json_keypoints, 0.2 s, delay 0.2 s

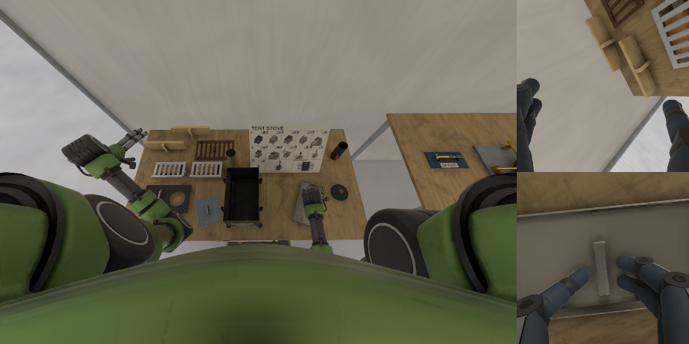R 331 -276 32, -9 -11 -99, -94 33 5, 28, tips 0 -23 145, 12 22 146, -12 22 146. L 488 518 347, 76 -11 -64, -49 56 -67, 126, tips 0 75 145, 12 -74 147, -12 -74 147. Base. Head 0 66. Camera 92 1 970, 41 0 -91, 0 -100 0
{"right": {"points": [342.2, -262.9, 150.9, 353.7, -284.0, 30.9, 308.8, -268.2, 33.3], "thumb": [0.0, -22.8, 145.4], "index": [11.5, 22.0, 146.3], "middle": [-11.5, 22.0, 146.3]}, "left": {"points": [396.8, 530.2, 423.5, 452.7, 558.7, 297.8, 523.6, 476.5, 395.6], "thumb": [0.0, 75.2, 145.4], "index": [11.5, -74.1, 146.5], "middle": [-11.5, -74.1, 146.5]}, "base": [0.0, 0.0, 0.000], "head": [0.001, 1.149]}

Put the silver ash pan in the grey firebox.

{"right": {"points": [342.0, -263.2, 143.0, 349.0, -282.8, 23.2, 312.7, -270.0, 25.2], "thumb": [0.0, -21.3, 145.3], "index": [11.5, 20.1, 146.5], "middle": [-11.5, 20.1, 146.5]}, "left": {"points": [396.6, 530.3, 423.3, 452.6, 558.7, 297.6, 523.4, 476.5, 395.4]}, "base": [0.1, 0.0, 0.000]}
